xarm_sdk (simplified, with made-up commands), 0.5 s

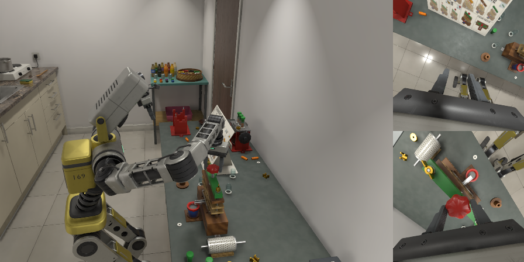R 466 -183 255, 1 0 -100, -79 61 0, 55. L 295 270 335, 30 0 -95, 1 -100 0, 44. Base. Camera 53 -1115 911, 30 85 -43, 94 -33 2
right.set_servo_cartesian([465.8, -182.6, 254.6, -179.9, 0.4, -127.6])
right.set_gripper_position(422)
left.set_servo_cartesian([295.1, 270.1, 334.6, 179.9, -17.4, 0.3])
left.set_gripper_position(339)
base.move(0.0, 0.0, 0.0)

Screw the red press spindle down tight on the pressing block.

right.set_servo_cartesian([464.3, -185.1, 253.0, -180.0, -0.1, -191.0])
right.set_gripper_position(385)
left.set_servo_cartesian([294.6, 269.7, 334.5, 180.0, -17.4, 0.3])
base.move(0.0, 0.1, 0.0)
